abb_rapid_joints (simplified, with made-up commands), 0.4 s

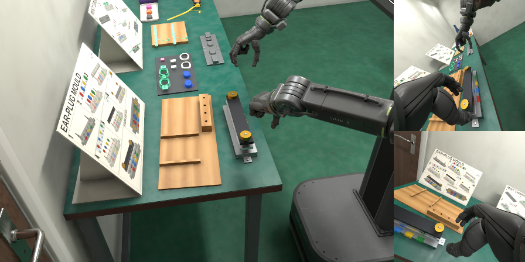R joints 14 47 -44 128 10 -68 74, 442 -141 164, 12 27 -96, 99 -14 9, 44, tips 13 11 105, 20 67 105, 5 68 105, -8 33 56, -18 33 50. L joints 39 55 -62 107 87 -44 -30, 446 135 160, -4 -18 -98, -41 90 -15, 43, tips 13 -12 105, 20 -67 105, 5 -67 106, -8 -34 55, -18 -33 50. Torso joints 851. Base. Camera 678 887 812, -4 -75 -66, -99 12 -7
T_ROB_R: MoveAbsJ [14.1,46.6,-44.5,127.5,9.8,-67.8,73.5], v10, fine, tool0;
T_ROB_R: g_MoveTo 44.0;
T_ROB_R: Set_thumb [12.8,10.9,104.6];
T_ROB_R: Set_index [20.2,67.3,105.4];
T_ROB_R: Set_middle [5.3,67.8,105.3];
T_ROB_R: Set_ring [-8.5,33.3,55.7];
T_ROB_R: Set_little [-17.8,32.6,50.2];
T_ROB_L: MoveAbsJ [39.3,55.3,-61.6,106.8,86.8,-43.6,-30.4], v10, fine, tool0;
T_ROB_L: g_MoveTo 43.1;
T_ROB_L: Set_thumb [12.7,-11.7,104.9];
T_ROB_L: Set_index [20.0,-67.4,105.5];
T_ROB_L: Set_middle [5.1,-67.4,105.7];
T_ROB_L: Set_ring [-8.2,-33.7,55.3];
T_ROB_L: Set_little [-17.9,-32.7,50.0];
Set_torso [851.4];
Set_base [0.0,0.0,0.0];

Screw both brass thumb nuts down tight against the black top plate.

T_ROB_R: MoveAbsJ [13.3,46.8,-43.7,128.4,9.4,-68.6,75.1], v10, fine, tool0;
T_ROB_R: g_MoveTo 43.9;
T_ROB_R: Set_thumb [13.0,10.5,104.8];
T_ROB_R: Set_index [19.9,67.9,105.8];
T_ROB_R: Set_middle [5.7,68.3,105.4];
T_ROB_R: Set_ring [-8.5,33.3,55.6];
T_ROB_R: Set_little [-17.5,32.6,50.3];
T_ROB_L: MoveAbsJ [38.8,56.6,-61.2,108.3,86.2,-42.7,-27.8], v20, fine, tool0;
T_ROB_L: g_MoveTo 43.2;
T_ROB_L: Set_thumb [12.8,-11.4,104.9];
T_ROB_L: Set_index [20.0,-67.6,105.5];
T_ROB_L: Set_middle [5.1,-67.5,105.7];
T_ROB_L: Set_ring [-8.2,-33.7,55.5];
T_ROB_L: Set_little [-17.5,-32.8,49.3];
Set_base [0.1,0.0,0.0];
